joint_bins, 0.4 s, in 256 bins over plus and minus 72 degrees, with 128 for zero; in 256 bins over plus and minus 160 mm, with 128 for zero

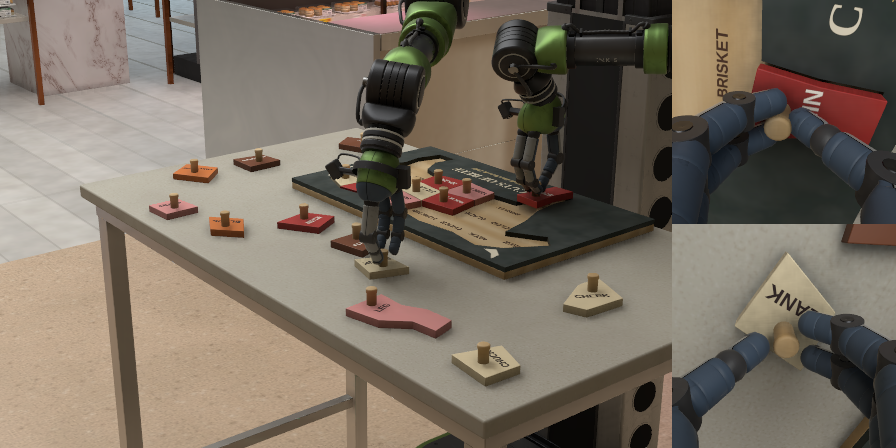R joints -40 20 64 -8 -49 -167, 508 123 890, -8 -5 -100, -86 -50 9, 18, tips 0 -18 146, 12 17 147, -12 17 147. L joints -52 -29 116 29 -108 60, 147 77 906, 8 5 -100, -99 -6 -8, 2, tips 0 11 145, 12 -7 146, -12 -10 146. Torso joints 794. Base. Camera 1424 1324 1475, -54 -77 -34, -82 58 -2

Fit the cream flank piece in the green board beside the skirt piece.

128 128 127 128 129 128 4 128 132 128 128 123 128 128 124 128 128 128 126 128 130 127 0 128 128 128 128 128 128 128 128 128 128 128 128 128
